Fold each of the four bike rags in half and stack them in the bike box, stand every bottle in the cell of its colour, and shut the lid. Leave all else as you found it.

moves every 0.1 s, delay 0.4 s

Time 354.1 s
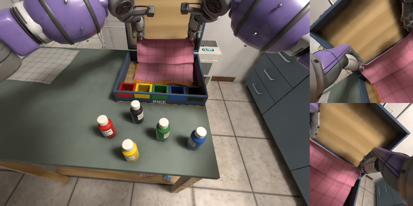C552 R536559380501598521503479598000t516549624i521561626m504559625r487556620e584532290 L486561384503598521487521403000t514450624i521440626m504442625r487444620e423529303 E505552

R500499505503500500500 L500497505503500500500
R501500506505500500500e502499499 L501498507504500500500
R501504507505500500500 L501502507505500499500
R501508506505500500500 L500507506505500499500
R500513504504500500500 L500511504504500500500e498504499
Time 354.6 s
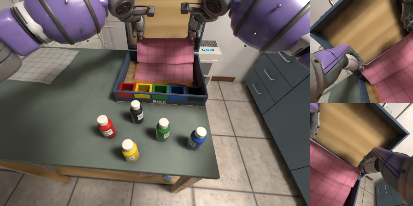C552 R536559381501598522503478597000t516549624i521561626m504559625r487556620e584532291 L486561385503597522487522403000t514450624i521440626m504442625r487444620e423529303 E505552

R500514502 L500513501502500500500
R500514498 L500513498
R499512495 L499513496
R499511491498500500500 L500509492499500500500
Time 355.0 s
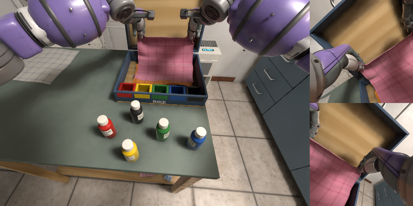C552 R536561384501596529503471596000t516549624i521561626m504559625r487556620e584533290 L486562388504596528487529405000t514450624i521440626m504442625r487444621e423531303 E505552

R500509488497500500500 L500507488497500500500
R500506487497500500500 L499506487497500500500
R499505486497500500500 L498506486497500501500
R498505486497500500500 L498505486497500501500
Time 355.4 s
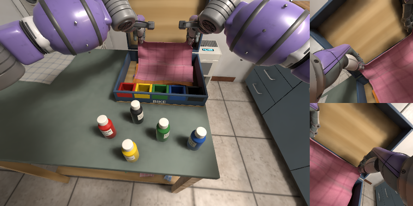C552 R536566384501595531503469595000t516549624i521561626m504559625r487556620e585536289 L486567388504595530487530406000t514451624i521440626m504442625r487444621e422533302 E505552

R499505486497500500500 L499504486497500500500
R499505486497500500500 L499504486497500500500
R499505485e507499496 L499504485
R499505485498500500500 L499504485498500500500e493498497
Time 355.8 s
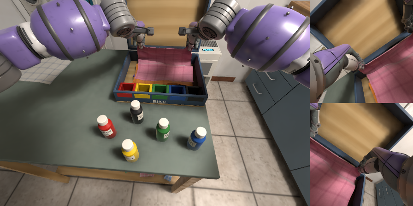C552 R536569378501596527503473596000t516549624i521561626m504559625r487556620e588538288 L485570382503596526487527404000t514450624i521440626m504442625r487444621e419534301 E505552

R499505485497500500500 L499505485497500501500
R498506486 L499505486
R499507487498500500500 L499507487498500500500
R499508488 L499507488
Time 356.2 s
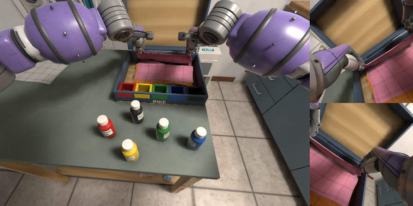C552 R535571372501597523503477597000t516549624i521561626m504559625r487556620e590538286 L485572376503597523487523404000t514450624i521440626m504442625r487444621e416535300 E505552

R499507490 L499505489
R499505492 L499505492499500500500
R500503495499500500500 L500504495
hold
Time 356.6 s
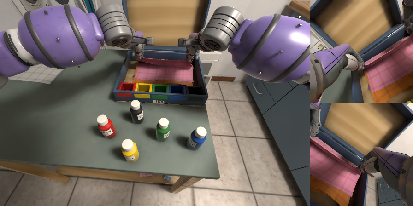C552 R534574365501598520503480598000t516549624i521561626m504559625r487556620e593539284 L485574370503598520487520403000t514450624i521440626m504442625r487444620e414535298 E505552

hold
R500500500
hold
L500500500
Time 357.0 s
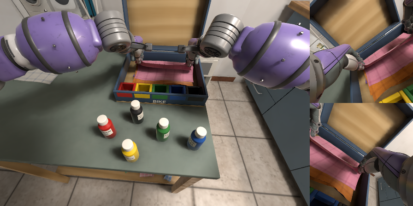C552 R534576362501598519503481598000t516549624i521561626m504559625r487556620e594540283 L484576366503598519487519403000t514450624i521440626m504442625r487444621e412536297 E505552

R500502499 L500502499
R500505497 L500505498
R500508495499500500500 L500508497499500501500
R500510495 L500510496
R499512494499500500500 L500512495499500500500
R499512494 L500513495
